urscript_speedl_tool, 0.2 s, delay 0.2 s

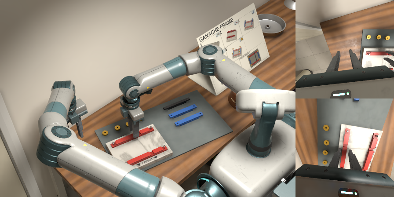R -104 1342 1140, 0 100 0, 46 0 -89, 32. L -334 1277 1062, 1 100 0, 81 0 59, 38. Base. Camera 1413, -2 71 70, 100 3 0

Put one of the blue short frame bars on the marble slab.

speedl(in_tool([0.264, 0.013, -0.001, 0.00, 0.00, 0.00]), a=5) # right
rq_move(192) # right
speedl(in_tool([0.000, 0.003, -0.001, 0.00, 0.00, 0.00]), a=5) # left
rq_move(180) # left
set_base([0.000, 0.000, 0.00])
